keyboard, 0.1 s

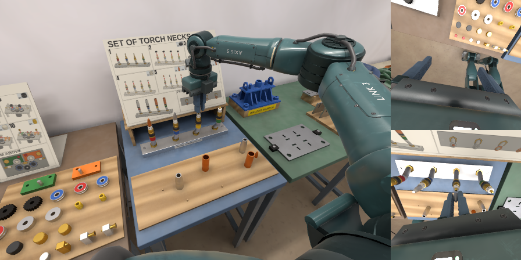R 15 342 514, 0 100 0, 78 0 63, 11. L -448 247 28, 0 100 0, 91 0 41, 110. Base. Head -24 41. Camera 1314, 0 65 76, 100 0 0

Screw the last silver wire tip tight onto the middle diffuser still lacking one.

R> r1 w1 x11
